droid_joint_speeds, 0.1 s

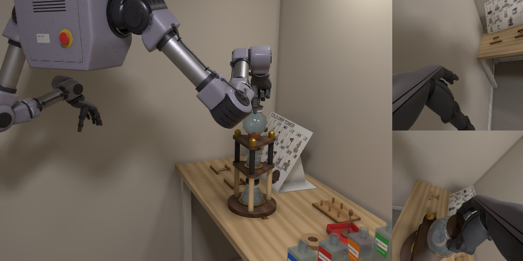R joints 6 42 117 46 -80 1, 483 -394 404, -4 -2 -100, 95 31 -4, 47, tips 15 14 124, 23 76 125, 5 76 125, -12 43 56, -28 40 51. L joints -27 14 133 7 -68 10, 333 306 291, 0 -1 -100, -100 0 0, 96, tips 15 12 123, 26 -105 124, 5 -106 125, -16 -106 122, -40 -102 103. Torso joints 777. Base. Camera -827 -835 706, 85 45 -27, 47 -88 -1

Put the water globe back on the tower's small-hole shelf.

[-0.18, 0.09, 0.05, 0.00, 0.26, 0.03, 0.67, 0.000, 0.000, 0.000, 0.000, 0.000, 0.000, 0.000, 0.000, 0.000, 0.000, 0.000, 0.000, 0.000, 0.000, 0.000, -0.01, 0.02, 0.00, 0.00, 0.00, 0.01, 0.00, 0.000, 0.000, 0.000, 0.000, 0.000, 0.000, 0.000, 0.000, 0.000, 0.000, 0.000, 0.000, 0.000, 0.000, 0.000, 0.000, 0.000, 0.000, 0.00]
